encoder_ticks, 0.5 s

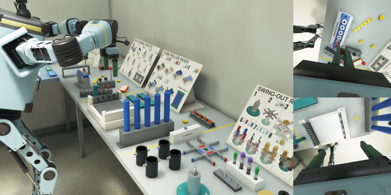R joints 133 72 -101 117 -78 98 -135, 395 -365 1093, 0 0 -100, 0 -100 0, 110. L joints 98 52 -74 115 87 -100 -21, 437 242 1015, 0 0 -100, 99 12 0, 11. Torso joints 467. Base. Camera -63 -1651 1508, 42 82 -38, 89 -45 0
3561,2872,902,3384,1165,3160,514,110,3163,2636,1208,3355,3040,912,1810,11,467,0,0,2048

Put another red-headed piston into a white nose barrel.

3557,2872,899,3384,1162,3157,513,110,3113,2684,1176,3402,2994,965,1738,0,468,0,0,2048
